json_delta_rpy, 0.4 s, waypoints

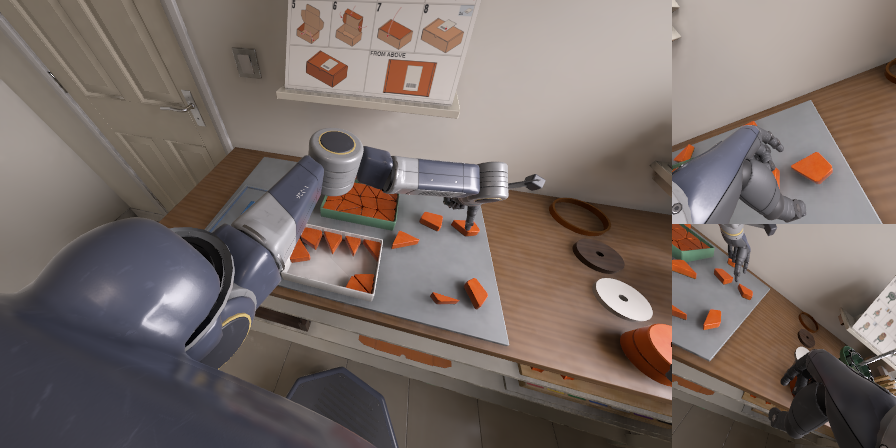R 383 -379 170, 0 0 -100, 98 18 0, 21, tips 15 21 124, 15 72 126, 6 44 74, -10 40 66, -22 39 59. L 669 -38 96, 9 -24 -97, -89 -45 3, 51, tips 15 -1 125, 15 -92 125, 7 -44 74, -10 -40 66, -21 -39 59. Base. Head 32 50. Camera 98 39 577, 54 34 -77, 53 -85 0

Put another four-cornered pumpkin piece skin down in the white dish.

{"right": {"position": {"x": 0.2, "y": -0.1, "z": 0.5}, "thumb": {"thumb_x": 0.1, "thumb_y": -0.2, "thumb_z": 0.0}, "index": {"index_x": -0.1, "index_y": 0.7, "index_z": -0.8}, "middle": {"middle_x": -0.1, "middle_y": -0.5, "middle_z": 0.1}, "ring": {"ring_x": -0.1, "ring_y": 0.0, "ring_z": -0.2}, "little": {"little_x": 0.3, "little_y": 0.1, "little_z": -0.4}}, "left": {"position": {"x": 24.2, "y": -32.2, "z": -14.5}, "rotation": {"roll": 0.6, "pitch": -1.4, "yaw": 7.0}, "thumb": {"thumb_x": 0.1, "thumb_y": 0.2, "thumb_z": -0.1}, "index": {"index_x": 0.0, "index_y": 0.1, "index_z": 0.0}, "middle": {"middle_x": 0.0, "middle_y": 0.0, "middle_z": 0.1}, "ring": {"ring_x": -0.1, "ring_y": 0.0, "ring_z": 0.1}, "little": {"little_x": 0.3, "little_y": -0.3, "little_z": 0.0}}, "head": {"pan": 0.1, "tilt": 0.0}}
